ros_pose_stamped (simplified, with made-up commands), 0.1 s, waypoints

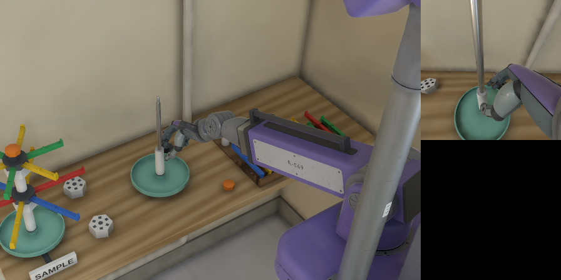R 660 158 111, 17 54 -82, 95 -32 -1, 43, tips 15 19 122, 24 76 123, 6 78 123, -8 29 72, -18 31 64. Base. Camera -457 808 1297, 61 -44 -66, -56 -83 3
pose: {position: {x: 0.6597, y: 0.1583, z: 0.1111}, orientation: {x: -0.777, y: -0.556, z: -0.237, w: 0.178}}
gripper: {position: 0.0431}
thumb: {thumb_x: 0.0145, thumb_y: 0.0186, thumb_z: 0.1217}
index: {index_x: 0.0241, index_y: 0.0755, index_z: 0.1229}
middle: {middle_x: 0.0061, middle_y: 0.0777, middle_z: 0.1228}
ring: {ring_x: -0.0080, ring_y: 0.0293, ring_z: 0.0723}
little: {little_x: -0.0178, little_y: 0.0310, little_z: 0.0642}
base: {forward: 0.0000, left: 0.0000, turn_left: 0.000}

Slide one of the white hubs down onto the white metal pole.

pose: {position: {x: 0.6549, y: 0.1448, z: 0.1273}, orientation: {x: -0.734, y: -0.610, z: -0.226, w: 0.196}}
gripper: {position: 0.0606}
thumb: {thumb_x: 0.0145, thumb_y: 0.0086, thumb_z: 0.1217}
index: {index_x: 0.0241, index_y: 0.0856, index_z: 0.1230}
middle: {middle_x: 0.0061, middle_y: 0.0877, middle_z: 0.1228}
ring: {ring_x: -0.0080, ring_y: 0.0302, ring_z: 0.0753}
little: {little_x: -0.0178, little_y: 0.0310, little_z: 0.0692}
base: {forward: 0.0002, left: 0.0001, turn_left: 0.000}
